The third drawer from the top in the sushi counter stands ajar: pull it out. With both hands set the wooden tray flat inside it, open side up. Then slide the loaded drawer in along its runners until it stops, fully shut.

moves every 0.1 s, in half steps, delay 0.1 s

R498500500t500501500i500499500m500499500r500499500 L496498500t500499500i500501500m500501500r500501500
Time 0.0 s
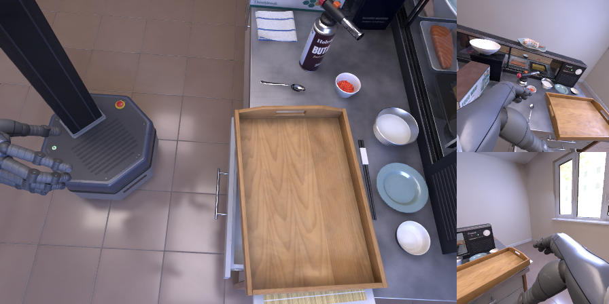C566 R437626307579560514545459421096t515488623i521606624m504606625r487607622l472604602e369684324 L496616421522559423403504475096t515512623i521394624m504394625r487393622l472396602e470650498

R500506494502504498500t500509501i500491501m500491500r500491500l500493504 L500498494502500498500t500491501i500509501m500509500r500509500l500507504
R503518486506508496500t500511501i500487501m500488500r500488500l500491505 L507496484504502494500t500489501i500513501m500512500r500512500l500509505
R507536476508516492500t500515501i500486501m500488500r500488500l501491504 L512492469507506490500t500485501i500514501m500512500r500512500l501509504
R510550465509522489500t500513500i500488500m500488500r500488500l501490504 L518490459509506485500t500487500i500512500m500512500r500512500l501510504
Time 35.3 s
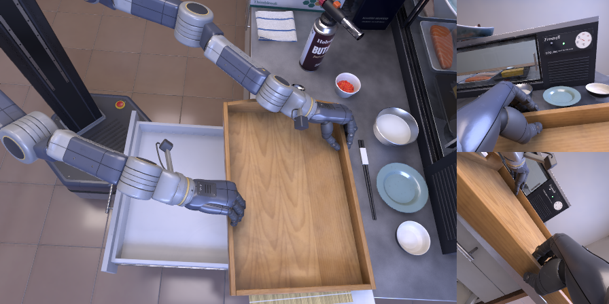C566 R513682296535591477594467512006t515532624i521553625m504553626r487554622l473555609e401664332 L586680338547577456412539475007t514470625i524448625m504448625r488447622l473435609e487659415

L494494502t507462483i495519491m501508496
Lt507461482i495520490l499501500
R494494502 L492494502t508460481
R482494501 L482494499
R466492498 L468494496t509460480i497521489m500509495r501508496
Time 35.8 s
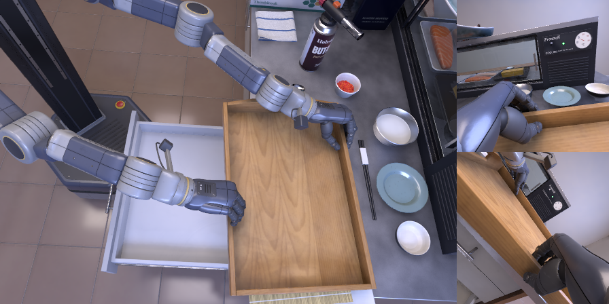C566 R512682296535591476594467512006t515532624i521553625m504553626r487554622l473555609e401664332 L586680338546577456411539475007t514470624i522448626m504448625r488447622l473436609e488659415

R452492495 L454494492
R440492493502502498500 L441494491
R427494490e452550470 L429494488500498498500
R415492488500504498500 L419494484
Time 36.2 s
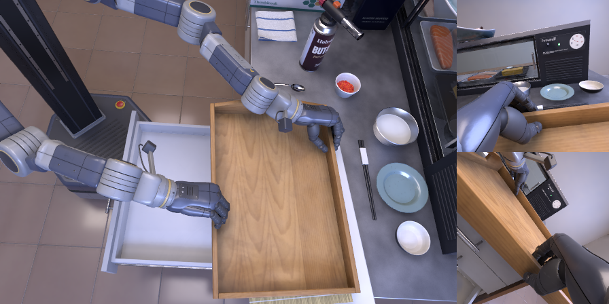C566 R502682294535591476594467511006t515532624i521553625m504553626r487554622l473555609e395673328 L576680336546577456411540476007t513470624i520448625m503448625r488447622l472436609e489662420

R403492485i498482491r502490495l501499499 L407494481498498498500e501512510
R397490483500502498500 L399496479498500498500
R393490484500502498500 L397496479
R393492484 L397494479
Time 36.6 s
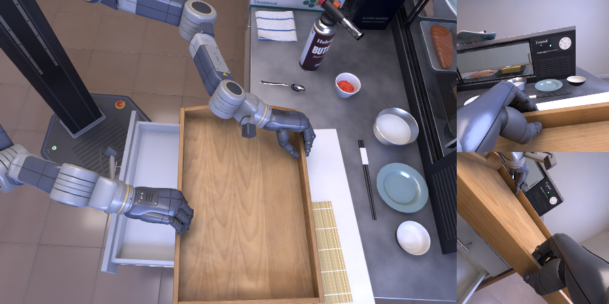C566 R481681290535590475594466510006t516532624i522553625m504554626r488555622l473555609e382685322 L556680331546577455411540477007t513470624i520448625m503448625r488447622l472436609e490666424

R393492484500504498500l501500500 L395496478498498498500e491510482
R393492484 L397496477
R393492484 L397494479500500498500t511460481i499521490l499502500
R393492486500502500500 L397496479e486504467
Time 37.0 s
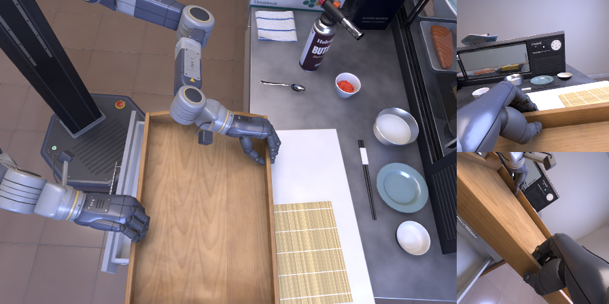C566 R458681286535590474594466509006t516533624i522553625m504554626r488555622l473555609e368695321 L534679326546576454411540478007t513470624i520448625m503448625r488447622l472436609e488669421

R393494492500504498500 L397498485
R396500502 L400502495498498498500
R410510531500502500500 L413512525498500498500
R431520562500504500500 L437522553e503526528
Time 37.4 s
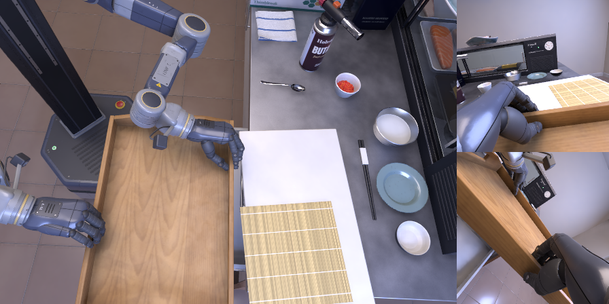C566 R436682285535590473594465507006t515532624i522553625m504554626r488555622l473555609e357702322 L512680323545576452411540480007t514470624i520448625m503448625r488447622l471436609e486671416

R466526586 L472530580e511530557
R497530598500502500500 L501532594498498498500e512534579
R515532603 L519534599e511536598
R521530601500502498500t504536483m500489494r501489494 L525534597e503532600
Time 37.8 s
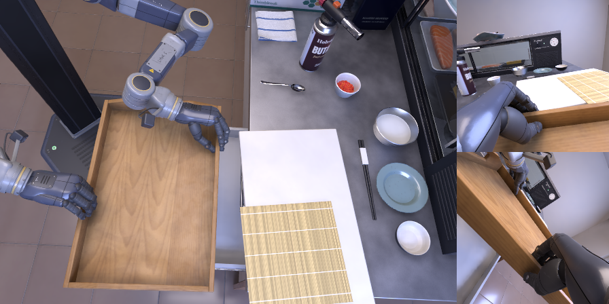C566 R430689303534590472594466506006t516533624i522553625m504554626r488555622l473555609e351713333 L507687340544575451410540481007t514470624i520448625m503448625r488447622l471437609e488677428

R521526591 L523530589e497528596
R516524583 L520524579500498498500e491524589
R514520569 L518522567e488518575
R511514557 L513518555e487514559
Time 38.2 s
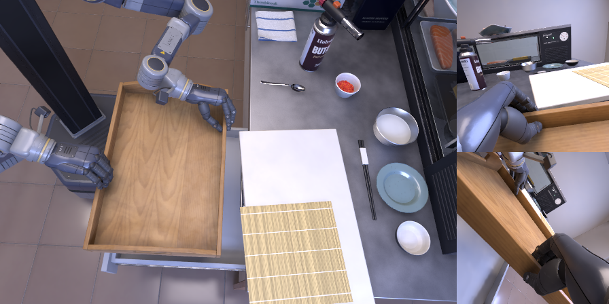C566 R435696322534590472594466505006t516532624i522553625m503553625r488554622l473555609e350720345 L512694358544575451410540482007t514470624i520448625m503448625r488447622l471437609e487683450

R506510544500502498500 L510512544e491508549
R504508534 L508508532
R501502518 L503502518
hold
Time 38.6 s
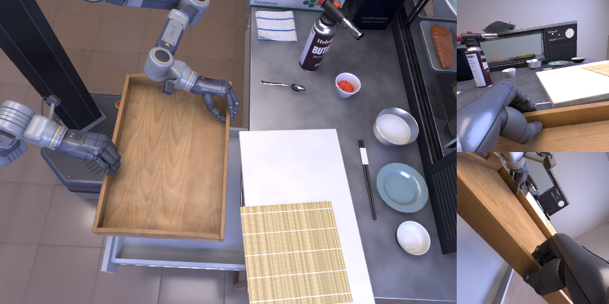C566 R437699331534590472594466505006t516532624i522553625m503553625r488554622l473555609e350722351 L514697367544575451410540482007t514470624i520448625m503448625r488447622l471436609e484685461

R496494500
Lt512460481m502509495r501509495l500503500
hold
hold
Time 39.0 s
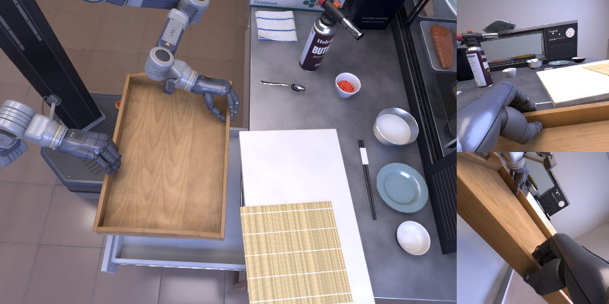C566 R437699331534590472594466505006t515532624i522553625m503553625r488554622l473555609e350722352 L514697367544576451410540482007t514470624i520448625m504448625r488447622l471437609e484685462

R496496500 L500496502498496498500
L502498502
R498496500
hold
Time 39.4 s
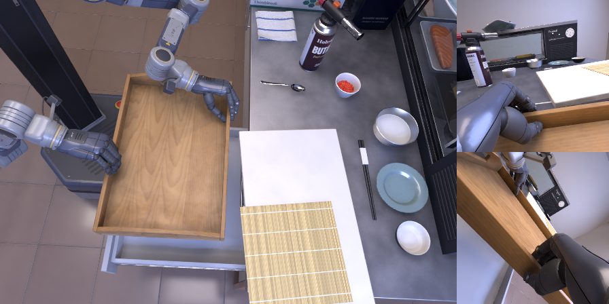C566 R437699331534590472594466505006t516532624i522553625m503553625r488554622l473555609e349722352 L514697367543575451410540483007t514470624i520448625m504448625r488447622l471437609e484685463

hold
Rm502488493r501489494l501501500
R494496500
R494502500e500504492 L500502500e502508494
R494510500e500512492 L500512502e502516496
R496518500e502522494 L500520502e500524496
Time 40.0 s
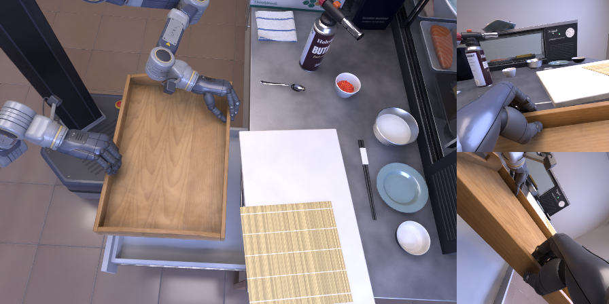C566 R437700331534590472594466505006t516532624i522553625m503553625r487554622l473556609e349723351 L514698367543575450410540483007t514470624i520448625m504448625r488447622l471437609e484686463

R496526500e504530498 L500526502t512459480i499520490m501508496r500508496l501503499e500532494
R496534500e504538498 L500534502e500540494
R494540502e500542500 L500540502e500546496
R494546502e496546506 L500548502l500501500e498550496
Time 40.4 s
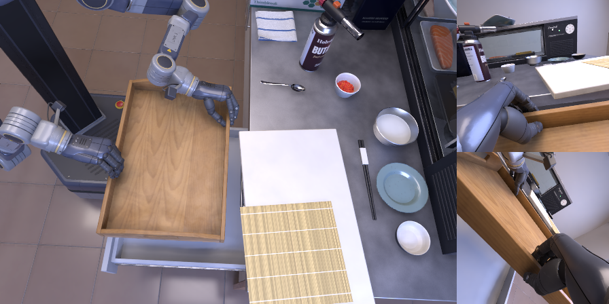C566 R437706330534590472594466505006t515532624i522553625m503553625r487554622l473556609e349729351 L514705367543575450410540483007t514470624i520448625m505448625r487447622l472438609e484692463

R494550500e497546510 L498552502e496552496
R496546500r502488493l500501500e498544506 L498546502e498550496
R496540500e502542500 L500538502e500544496
R496536500e504542498 L500536502e502542496
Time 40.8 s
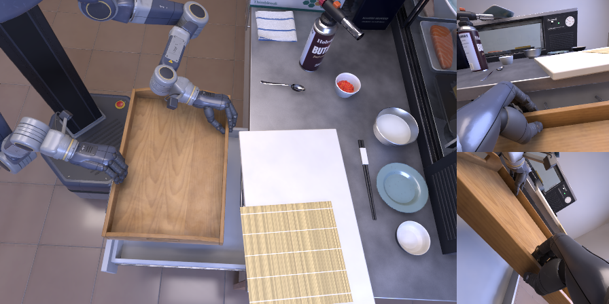C566 R437718331534590472594466505006t515532624i522553625m503553625r487554622l473556609e348740352 L514716367543575450410540482007t515470624i520448625m505448625r486447622l472438609e483703463

R496536500e504542498 L500538502e500544494
R494538500e502542500 L500538502e500544494
R494540502e500542500 L500540502e500544496
R496540500e500542500 L498540502e500544496
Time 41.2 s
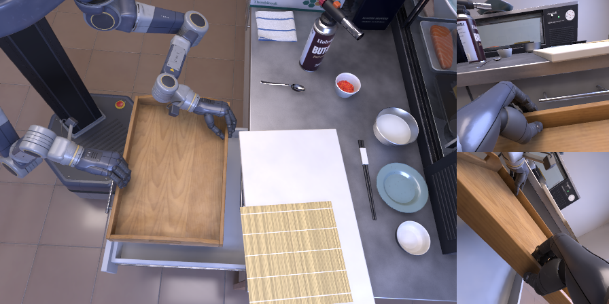C566 R437727331534590472594466505006t515532624i522553625m503553625r487554621l473557609e348749352 L514726367543575450410540482007t515470624i520448625m505448625r486447622l472438609e484713463

R496536500e504540498 L500538502e500544494
R496536500e502542500 L500538502e500544494
R494534500e502540498 L500536502e502542494
R494536500e502542500 L498538502e500544496
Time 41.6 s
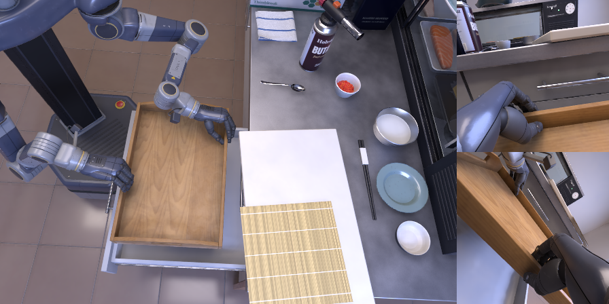C566 R437737331534590472594466505006t515532624i522553625m503553625r487554621l473557609e348759352 L514735367543575450410540482007t515470624i520448625m505448625r486447622l472438609e484722463

R496538500e502542502 L500538502e500544494
R496538500e502542500 L500536502r502509495e500542494
R496536500e502542498 L500536502e502542494
R494540500e500542502 L500540502e500546496
